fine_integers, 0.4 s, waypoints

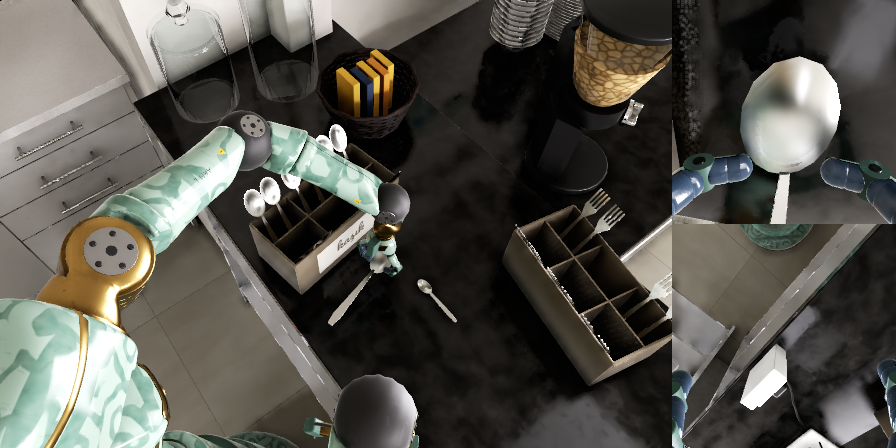R 357 26 327, 0 0 -100, 0 100 0, 83, tips 0 -50 96, 0 49 97. L 320 397 55, -8 -15 -99, 87 -49 0, 28, tips 0 21 84, 0 -18 84. Camera 364 -78 956, -12 52 -84, 99 16 -5
35708,2617,32703,4,-31399,38,8320,0,-4952,9644,0,4900,9687,32041,39721,5542,26327,15303,-2273,2768,0,2065,8441,0,-1793,8422

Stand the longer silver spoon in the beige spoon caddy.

35698,2616,32704,4,-31399,38,8320,0,-4950,9645,0,4898,9687,34030,39918,9801,29515,12077,2180,1296,0,1640,8218,0,-1180,8209
